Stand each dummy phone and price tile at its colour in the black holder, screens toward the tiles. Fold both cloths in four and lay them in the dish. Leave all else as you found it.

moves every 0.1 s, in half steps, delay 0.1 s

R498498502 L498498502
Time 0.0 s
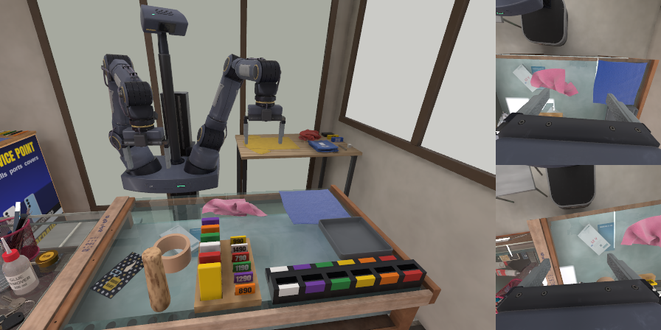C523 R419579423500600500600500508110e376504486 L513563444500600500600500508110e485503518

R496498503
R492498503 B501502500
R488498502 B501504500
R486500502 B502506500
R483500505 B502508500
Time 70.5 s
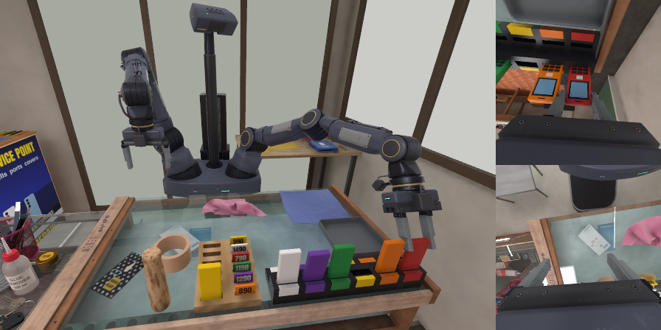C523 R419579423500600500600500508110e391499493 L597593350508582444599500513045e560548454

hold
L496498503500500500510
L496498503498500500504
hold
L498498502500500500500
hold
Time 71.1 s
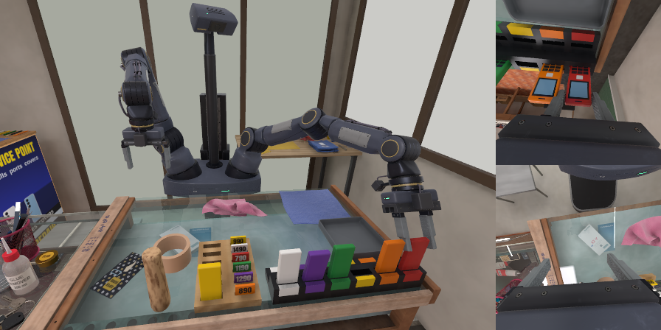C523 R419579423500600500600500508110e391499493 L597594350508582443599500514056e561547455

hold
L498496502
hold
hold
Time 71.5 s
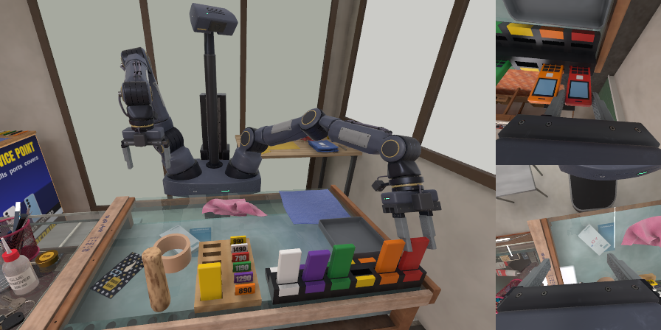C523 R419579423500600500600500508110e391499493 L597594350508582443599500513049e561547455

hold
L496484513
L494470523
L495460527
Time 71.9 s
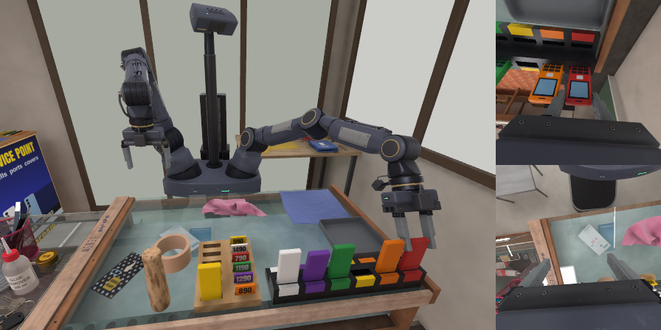C523 R419579423500600500600500508110e391499493 L597593350508582443599500513049e561546456

L494464525
L495476517
hold
hold
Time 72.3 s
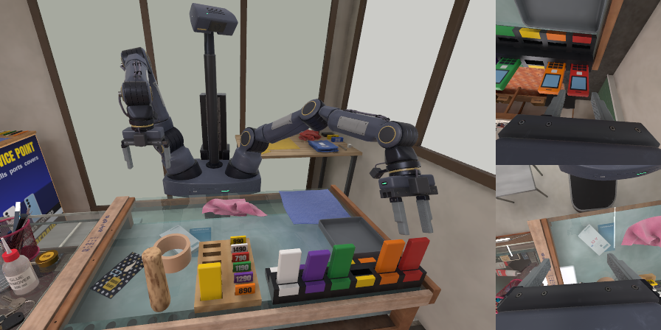C523 R419579423500600500600500508110e391499493 L596586355508582443599500514049e561540461

hold
hold
L478496502500500500508
L453494500
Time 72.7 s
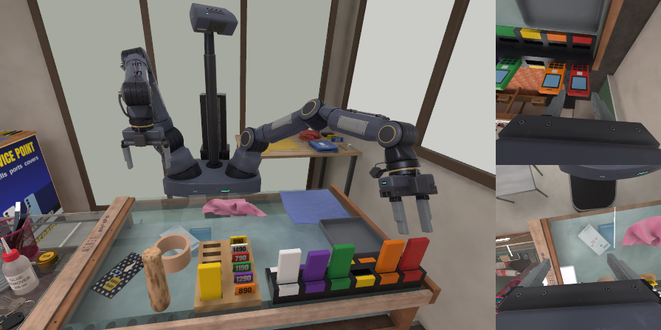C523 R419579423500600500600500508110e391499493 L596586355508582443599500513049e561540461

L424490497
L406490496
L398492496
L395494494
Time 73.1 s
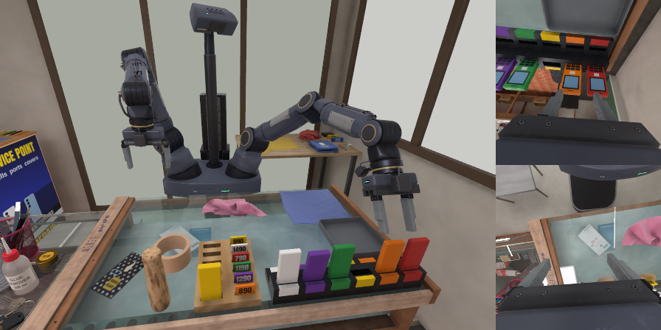C523 R419579423500600500600500508110e391499493 L583585354508582443599500514057e557532463

L397496492
L395496490
L397500490
L399500490
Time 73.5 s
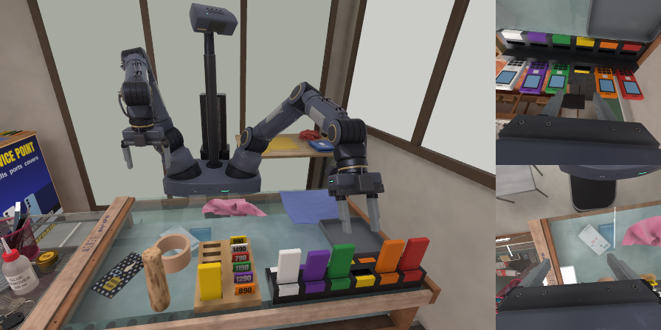C523 R419579423500600500600500508110e391499493 L561585352508582443599500514057e549525463

L399500490e465490484
L396498488
L398500488
L398500488
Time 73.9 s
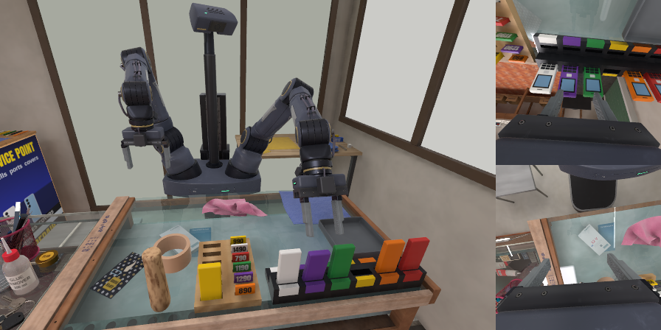C523 R419579423500600500600500508110e391499493 L540585350508582443599500514057e541522460

L401500489
L401500489
L401500489
L398502488
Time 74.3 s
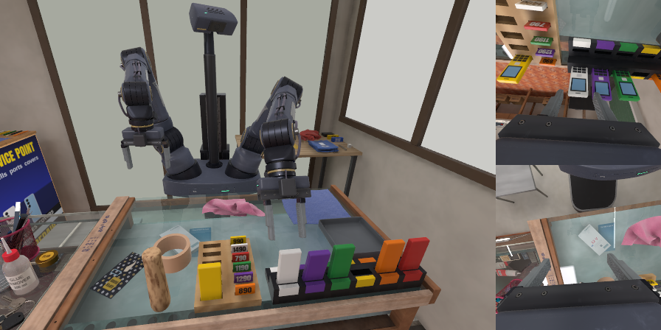C523 R419579423500600500600500508110e391499493 L519585347508582443599500514057e531522456

L398506486
L401510483
L400516483
L407516482
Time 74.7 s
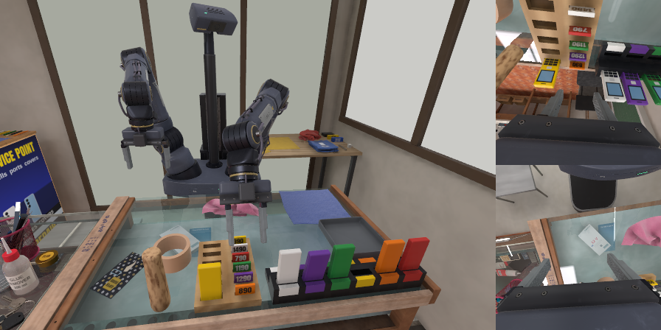C523 R419579423500600500600500508110e391499493 L497587344508582444599500514057e518524450

L424512485
L445510487e468528477
L474514488
L494522487
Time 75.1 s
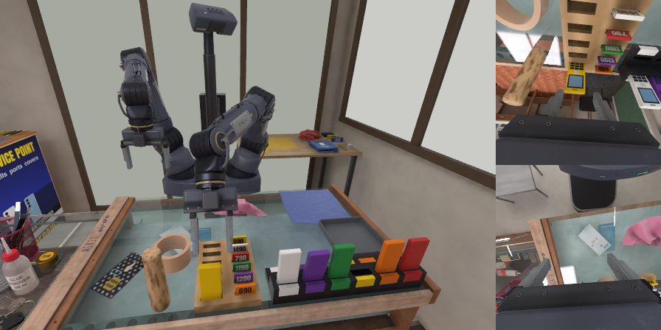C523 R419579423500600500600500508110e391499493 L480590340508582444599500514057e507531444

L503526483
L505526483
L505526483
L505524485
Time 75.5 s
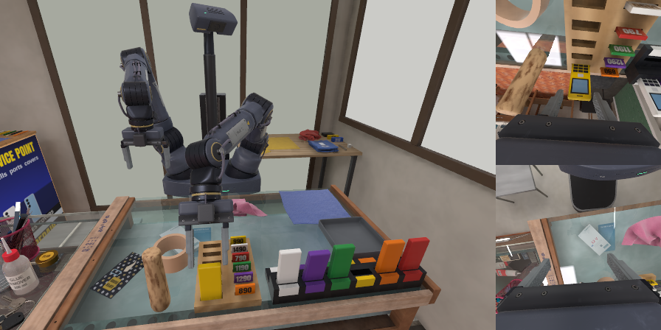C523 R419579423500600500600500508110e391499493 L480596336508582443599500514057e506535440

L503514491
hold
hold
hold
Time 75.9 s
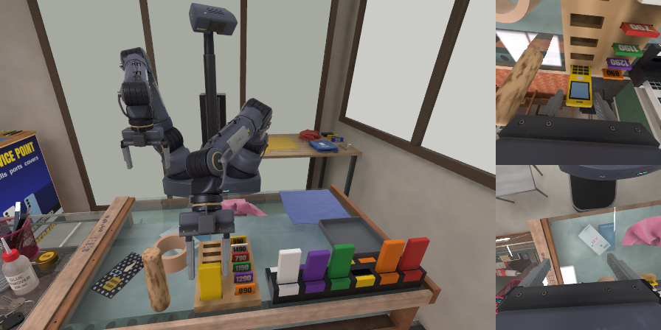C523 R419579423500600500600500508110e391499493 L481599334508582443599500514057e506537439

hold
hold
hold
L502498502
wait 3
L503498504500500500495
hold
hold
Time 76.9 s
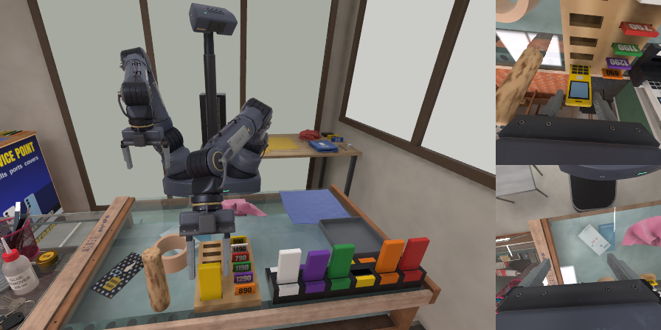C523 R419579423500600500600500508110e391499493 L481599334508582443599500514057e506537439

hold
hold
L500498502498500500495
hold
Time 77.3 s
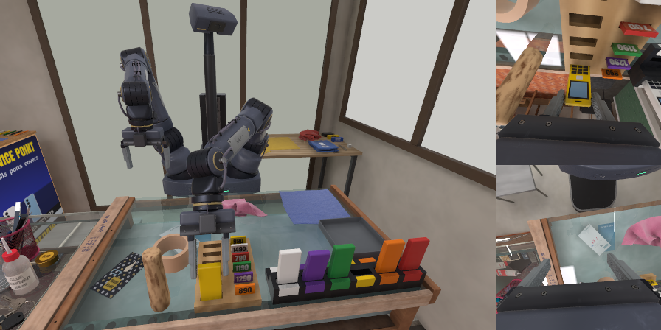C523 R419579423500600500600500508110e391499493 L481599334508582443599500514047e506537440

L500498502500500500495
hold
L500500502500500500495
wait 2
L500488502
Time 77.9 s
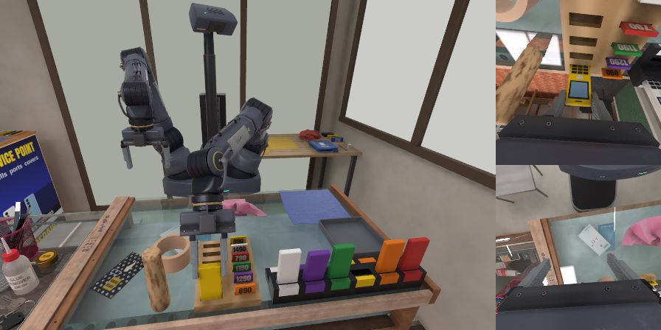C523 R419579423500600500600500508110e391499493 L481599334508582443599500514045e506537439

L500478502
L500470502
L501468504
L501464504
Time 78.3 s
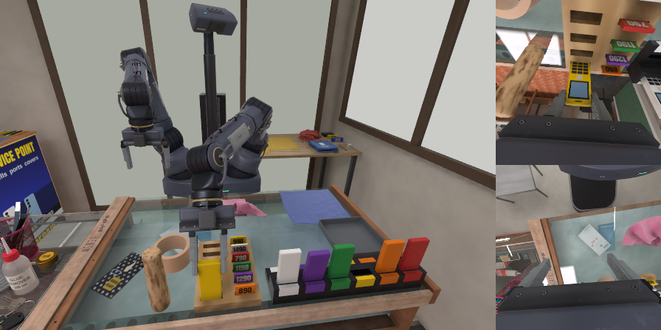C523 R419579423500600500600500508110e391499493 L481595334508582443599500514045e506536440

L505460507
L526462518
L548468528
L568480539
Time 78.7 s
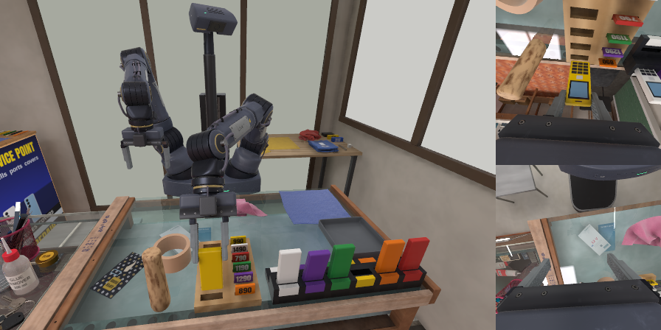C523 R418579423500600500600500508110e391499493 L483588336508582443599500514045e507533442

L577492543
L586498538
L586500529
L589500523
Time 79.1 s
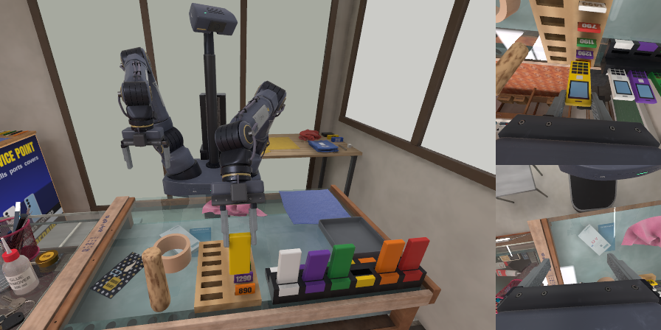C523 R419579423500600500600500508110e391499493 L498586343508582443599500513045e519524450

L593498518
L592498516e556500520
L590498516
L593498518
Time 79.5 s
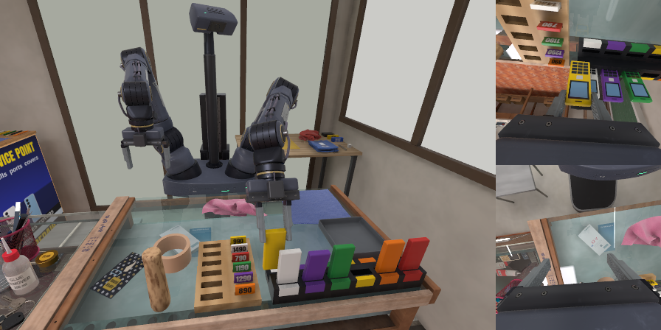C523 R419579423500600500600500508110e391499493 L517586347508582443599500513045e530522455

L590496516
L590498516
L591498518
L591498518
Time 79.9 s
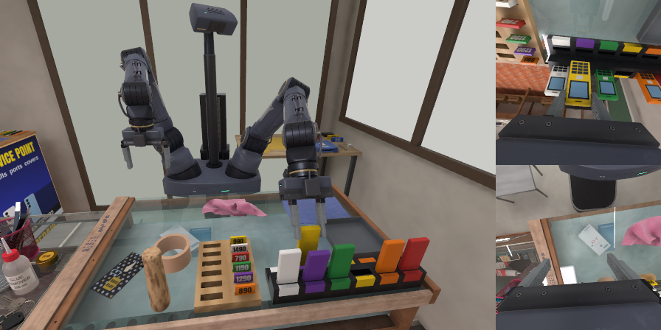C523 R419579423500600500600500508110e391499493 L537586349508582443599500513045e540522460

L590496516
L590498512
L584498505
L564498495
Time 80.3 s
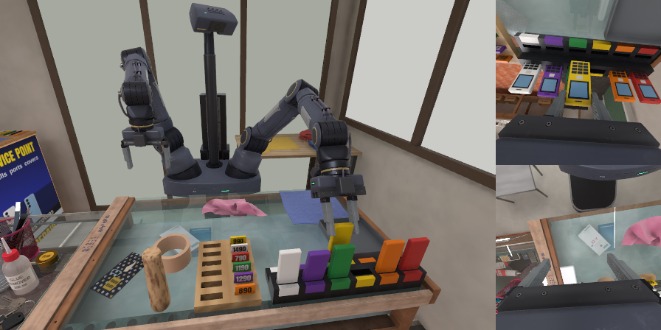C523 R419579423500600500600500508110e391499493 L556586352508582443599500514045e548524463

L546498486
L523500480
L512500478
L505502481
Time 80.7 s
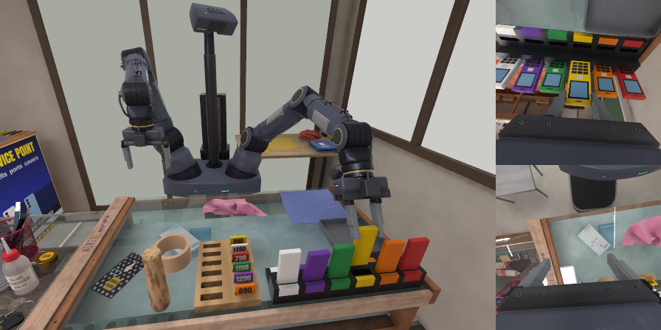C523 R419579423500600500600500508110e391499493 L567586349507582443599500513045e551531459

L501502486
L499500492
L497500496
hold
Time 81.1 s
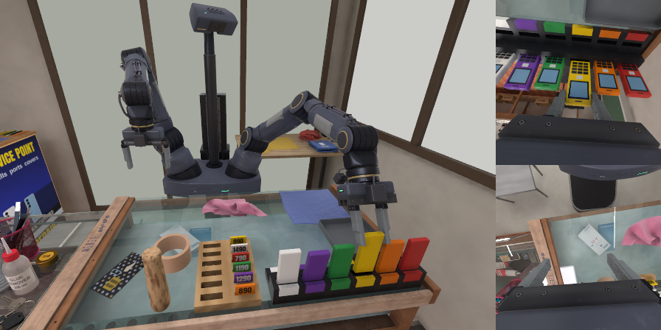C523 R419579423500600500600500508110e391499493 L568587346508582443599500513045e551533457

hold
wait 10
L496498503
L496500503
L496504503
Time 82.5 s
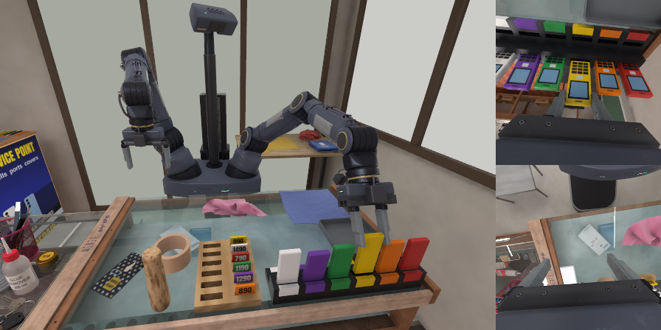C523 R419579423500600500600500508110e391499493 L567587345508582443599500514045e550533456

L498506502
L498508502
L498510502
L498510502
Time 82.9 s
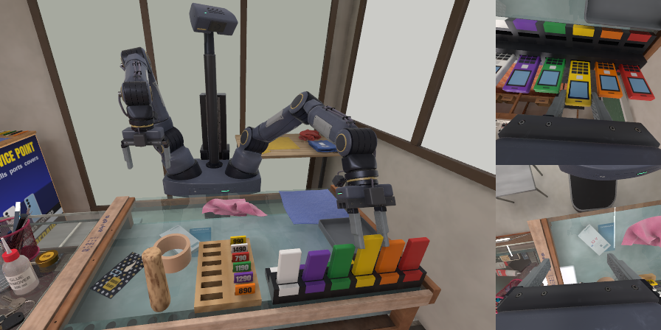C523 R419579423500600500600500508110e391499493 L567588345508582443599500514045e551533456

L500510502
L498508502
L498510502
L498510502
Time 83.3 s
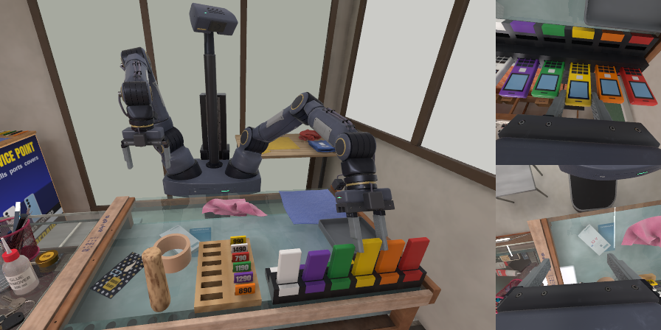C523 R419579423500600500600500508110e391499493 L567591345508582443599500514045e551534456

L498510502
L498510502
L498510502
L498498502
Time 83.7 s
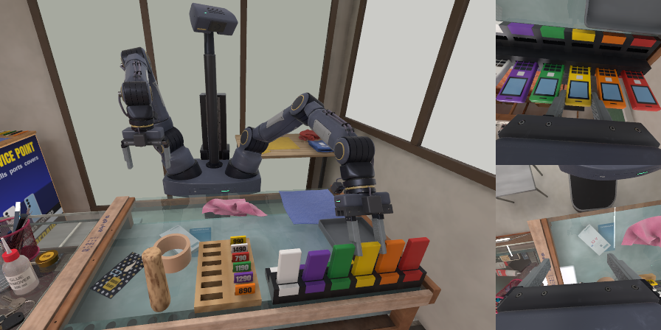C523 R419579423500600500600500508110e391499493 L567593345508582443599500514045e551534456

hold
hold
hold
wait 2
L500498502500500500510
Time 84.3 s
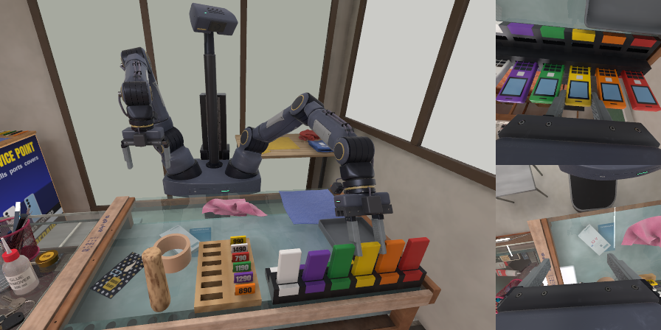C523 R419579423500600500600500508110e391499493 L567593345508582443599500514045e551534456

L500498502500500500504
hold
hold
L498498502
hold
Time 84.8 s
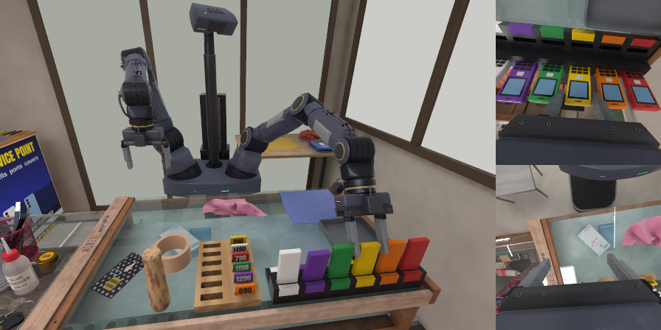C523 R419579423500600500600500508110e391499493 L567593345508582443599500514053e551534456

hold
hold
hold
L496484513
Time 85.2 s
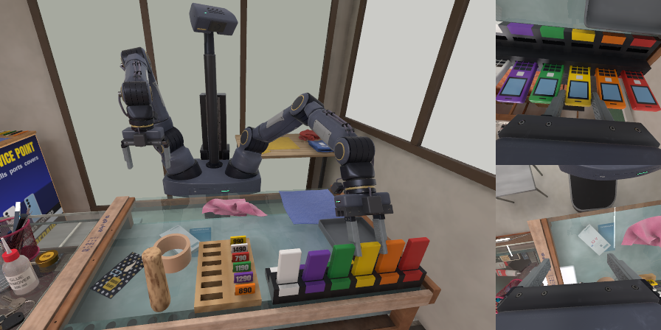C523 R419579423500600500600500508110e391499493 L567593345508582443599500514049e551534456

L496470523
L497460527
L496464525
L495476515
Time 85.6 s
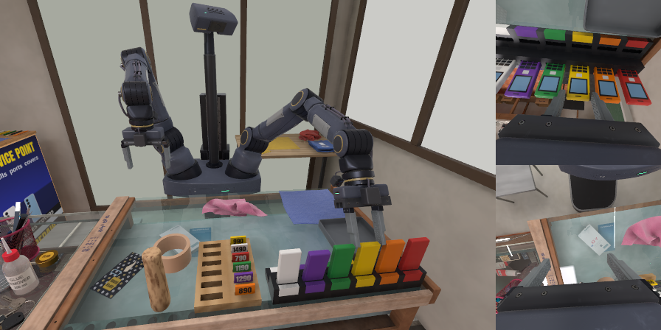C523 R419579423500600500600500508110e391499493 L567589349508582443599500514049e551530459

L497490507
hold
hold
hold
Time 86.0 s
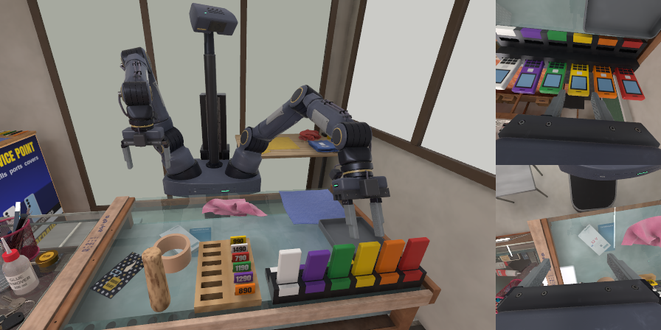C523 R419579423500600500600500508110e391499493 L566586350508582443599500514049e551528461

L482498515500500500508
L464498529
L440500539
L423508546
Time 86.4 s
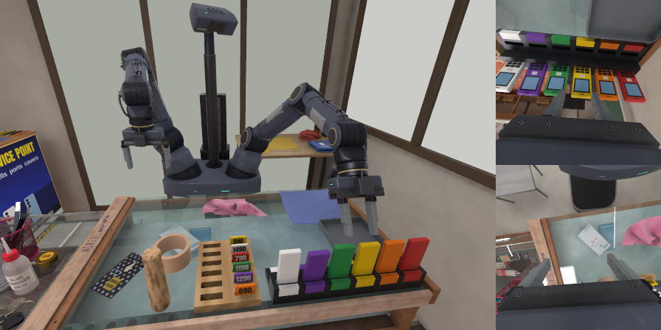C523 R419579423500600500600500508110e391499493 L563586353508582443599500514053e550525464

L411516546
L410520542
L411524538
L411524538
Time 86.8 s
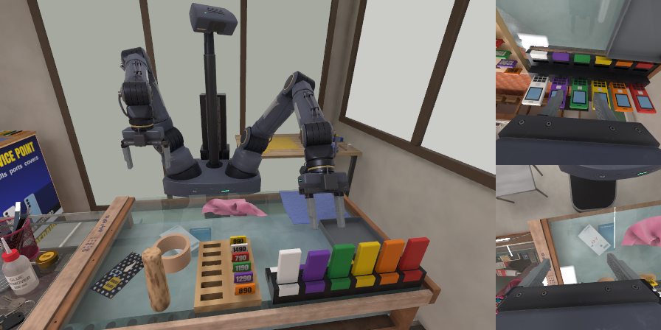C523 R419579423500600500600500508110e391499493 L546589362508582443599500514057e544517470

L411522538
L411522538
L411524538
L411524538e464486500
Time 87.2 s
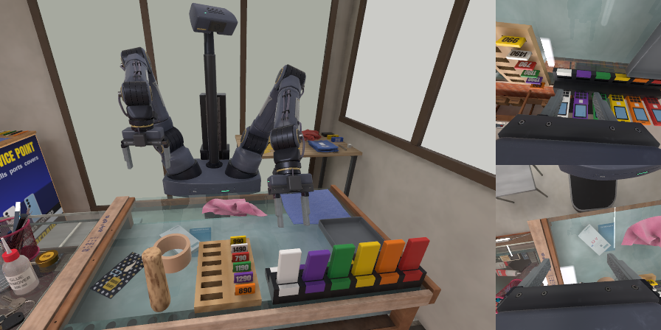C523 R419579423500600500600500508110e391499493 L528595370508582443599500514057e536511472

L412524540
L411524538
L411524534
L412524530
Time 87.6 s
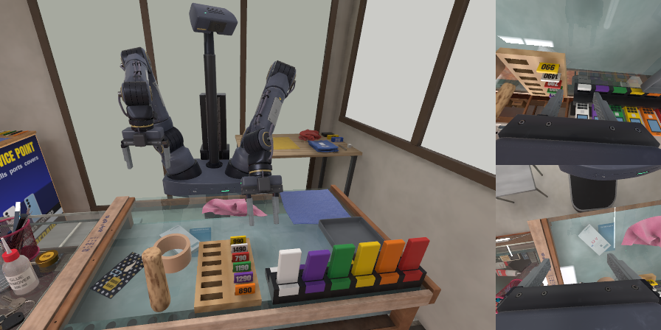C523 R419579423500600500600500508110e391499493 L509600378508582443599500514057e527508473

L428522519
L452518503
L476522492
L493524485
